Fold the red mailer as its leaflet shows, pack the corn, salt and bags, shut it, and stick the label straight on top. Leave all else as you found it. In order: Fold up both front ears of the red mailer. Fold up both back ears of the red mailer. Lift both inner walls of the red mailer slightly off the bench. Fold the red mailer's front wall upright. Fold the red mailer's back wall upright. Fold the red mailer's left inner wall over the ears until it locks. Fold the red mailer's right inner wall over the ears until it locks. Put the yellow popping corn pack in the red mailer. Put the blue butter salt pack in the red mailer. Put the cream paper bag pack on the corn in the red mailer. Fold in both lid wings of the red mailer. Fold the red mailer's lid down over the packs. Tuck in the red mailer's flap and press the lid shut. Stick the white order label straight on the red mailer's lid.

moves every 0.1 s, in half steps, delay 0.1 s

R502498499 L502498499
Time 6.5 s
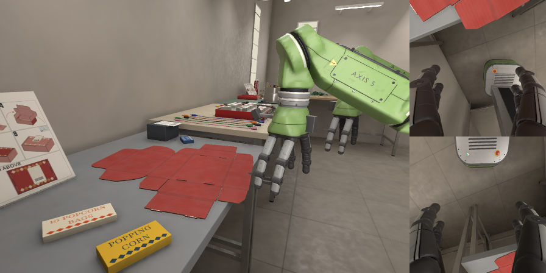C516 R613555423500600500430500429126t518426647i518574647m482574647r482426647e681520400 L545555360500600500570500571126t518574647i518426647m482426647r482574647e611519332

R502494499 L502494499
R502480499e500482500 L502480499e500482500
R502464499e500466500 L502462499e500466500
R502450499e500456500 L502450499e498456501
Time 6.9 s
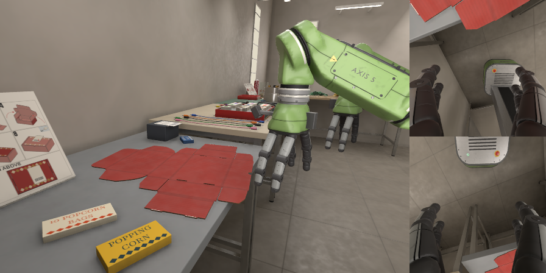C516 R612552423500600500430500429126t518426647i518574647m482574647r482426647e681518400 L545552360500600500570500571126t518574647i518426647m482426647r482574647e611518332

R504450498e500456500 L502448499e498456501
R502454499e500456500 L502452499e498456501
R502464499e500462500 L502464499e502460499
Re500478500 L502482499e502478499
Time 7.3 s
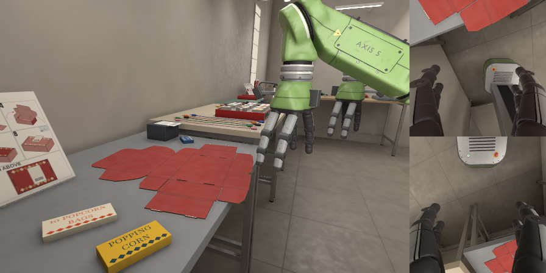C516 R613542423500600500430500429126t518426647i518574647m482574647r482426647e681508400 L545542360500600500570500571126t518574647i518426647m482426647r482574647e611508332

R503494501
hold
hold
hold
B502500502
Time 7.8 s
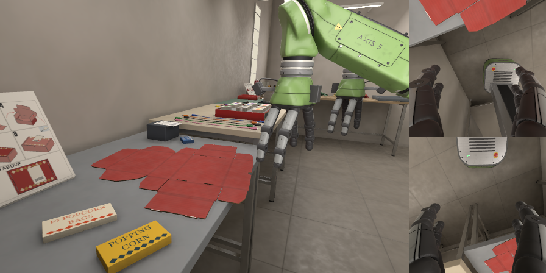C516 R613540423500600500430500429126t518426647i518574647m482574647r482426647e681505400 L545541360500600500570500571126t518574647i518426647m482426647r482574647e611505332

B508498509
R500500500 B518495521
B528492534
B538489545
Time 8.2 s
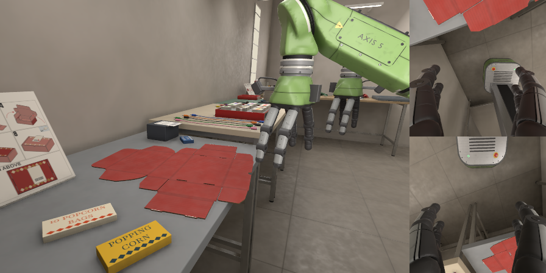C516 R609540424500600500432500427126t518426647i518574647m482574647r482426647e677505404 L543540359500600500568500573126t518574647i518426647m482426647r482574647e609505333

B546487554
B552487561
B556487565
B558486567
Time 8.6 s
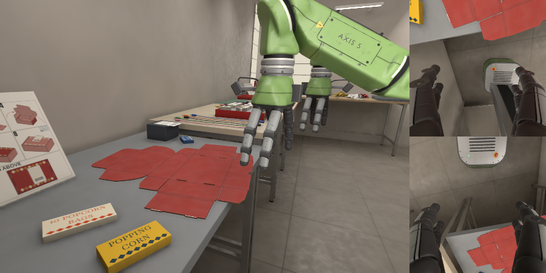C516 R588540431500600500444500417126t518426647i518574647m482574647r482426647e658505420 L532540356500600500556500583126t518574647i518426647m482426647r482574647e602505340

B557486567
B554487564
B549488559
B543489551
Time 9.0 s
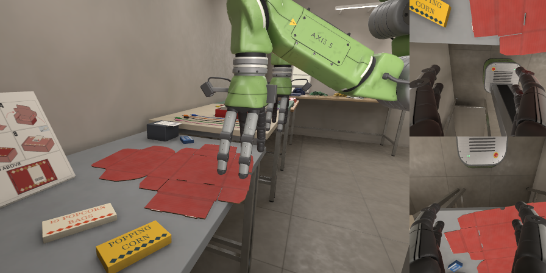C516 R558541433500600500461500408126t518426647i518574647m482574647r482426647e630505437 L519541349500600500539500592126t518574647i518426647m482426647r482574647e591505347

B535491541
B525493529
B514496517
hold
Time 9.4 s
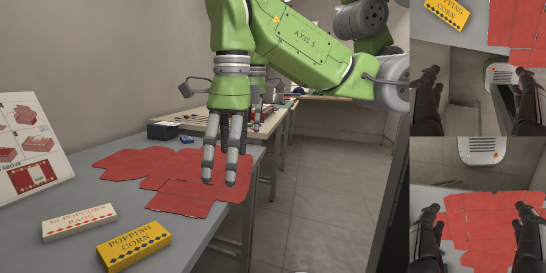C516 R539541431500600500473500404126t518426647i518574647m482574647r482426647e611505444 L511541343500600500527500596126t518574647i518426647m482426647r482574647e583505350

hold
hold
hold
hold
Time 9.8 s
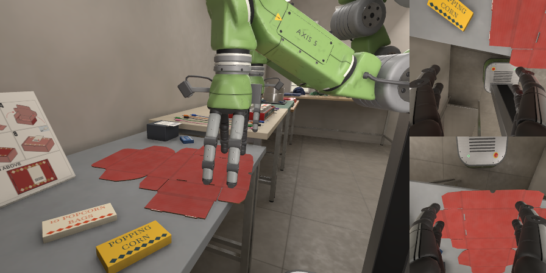C516 R539540430500600500474500403126t518426647i518574647m482574647r482426647e610505445 L512540342500600500526500597126t518574647i518426647m482426647r482574647e583505350

hold
hold
hold
hold
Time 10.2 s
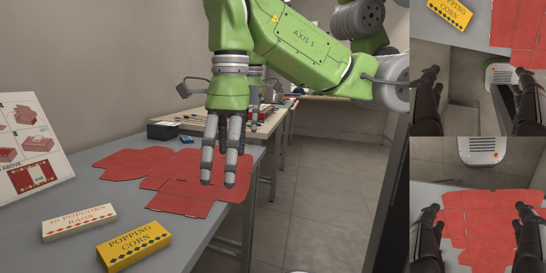C516 R538541431500600500474500403126t518426647i518574647m482574647r482426647e609505444 L511541342500600500526500597126t518574647i518426647m482426647r482574647e582505350

hold
hold
hold
hold
